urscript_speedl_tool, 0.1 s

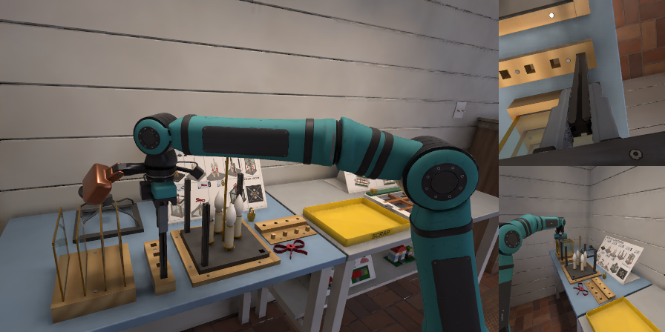R -183 368 618, 1 100 0, 46 0 -89, 16. Base. Camera 555, 2 31 95, 100 -7 0

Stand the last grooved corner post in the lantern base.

speedl(in_tool([0.046, 0.016, -0.161, 0.00, 0.00, 0.00]), a=5)
rq_move(255)
set_base([0.000, 0.000, 0.00])
